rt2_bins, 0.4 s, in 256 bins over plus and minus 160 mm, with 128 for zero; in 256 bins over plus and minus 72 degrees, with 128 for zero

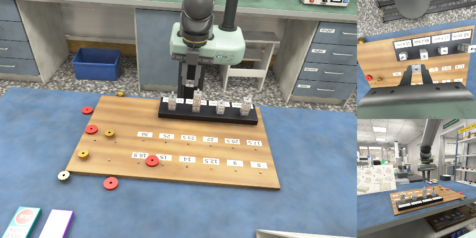R 518 -15 157, -1 -2 -100, 6 100 -2, 24. Base. Camera 1186 -27 579, -76 -2 -65, -6 100 5

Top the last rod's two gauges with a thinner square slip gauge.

0 115 92 108 128 129 133 254 128 128 128
